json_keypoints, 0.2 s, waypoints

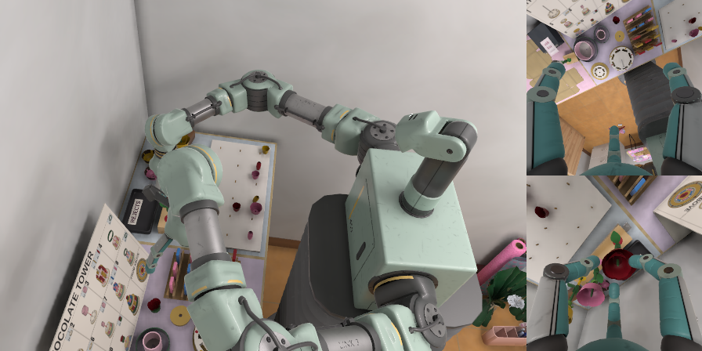R 568 -272 208, 0 0 -100, 98 18 0, 49, tips 0 -32 147, 29 16 147, -28 16 146. L 446 99 519, 0 0 -100, 0 -100 0, 142, tips 0 82 147, 71 -41 147, -71 -41 147. Base. Camera 381 515 1291, -6 -62 -78, -99 -4 11
{"right": {"points": [568.7, -271.6, 327.9, 534.5, -277.8, 208.0, 602.4, -265.4, 207.8], "thumb": [0.0, -32.4, 147.0], "index": [28.6, 16.3, 147.1], "middle": [-28.1, 16.1, 146.3]}, "left": {"points": [446.5, 99.3, 639.4, 446.4, 18.3, 519.4, 446.0, 180.4, 519.4], "thumb": [0.0, 82.0, 146.6], "index": [71.1, -41.0, 146.5], "middle": [-71.1, -41.0, 146.5]}, "base": [0.0, 0.0, 0.000]}

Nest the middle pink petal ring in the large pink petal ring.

{"right": {"points": [567.9, -272.0, 329.2, 533.3, -278.3, 209.3, 602.0, -265.6, 209.2], "thumb": [0.0, -33.4, 147.0], "index": [28.7, 16.5, 147.0], "middle": [-28.5, 16.8, 146.3]}, "left": {"points": [446.8, 99.2, 639.3, 446.7, 18.3, 519.2, 446.2, 180.4, 519.4]}, "base": [0.0, 0.1, 0.000]}
